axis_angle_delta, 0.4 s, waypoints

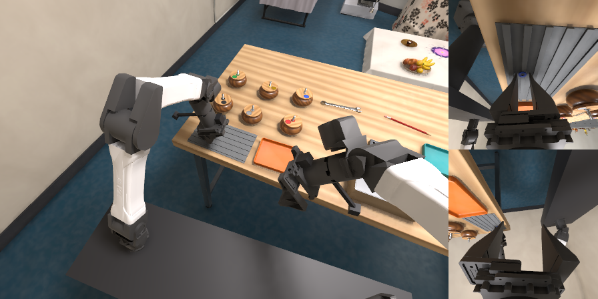R 276 -71 981, -2 64 -77, -96 20 19, 75. L 457 222 867, 0 -37 -93, 100 3 -1, 23. Camera 22 22 1495, 54 18 -83, 31 -95 0

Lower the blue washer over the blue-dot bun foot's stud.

right position: 0.0 0.0 0.0
left position: 0.1 0.0 -0.2; rotation: -0.20 0.98 -0.01 0.1
